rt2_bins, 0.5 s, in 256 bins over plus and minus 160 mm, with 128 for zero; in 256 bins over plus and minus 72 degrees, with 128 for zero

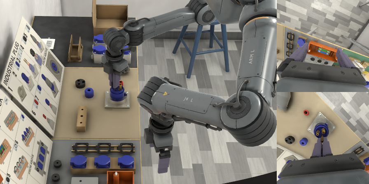R 341 -188 107, 0 0 -100, -63 77 0, 8. L 290 290 212, 0 0 -100, 0 100 0, 94. Base. Camera 573 1152 1271, -18 -73 -66, -98 21 3

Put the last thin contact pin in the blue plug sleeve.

0 128 128 110 128 128 128 255 128 128 128 128 128 128 0 128 128 128
